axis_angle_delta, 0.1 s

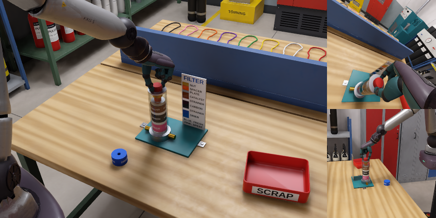R 603 107 205, -1 0 -100, 99 -15 -1, 14, tips 17 26 124, 15 65 125, 7 45 63, -10 43 56, -22 41 51. Base. Camera -23 -532 762, 58 57 -59, 68 -73 -5

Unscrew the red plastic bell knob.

position: 0.0 0.1 0.2; rotation: 0.02 -0.02 1.00 23.9; gripper: 0.0; thumb: -0.2 2.8 -1.0; index: 0.5 -2.8 -1.1; middle: 0.0 0.0 0.0; ring: 0.0 -0.1 0.0; little: 0.1 -0.1 0.1
base: 0.0 0.0 0.0
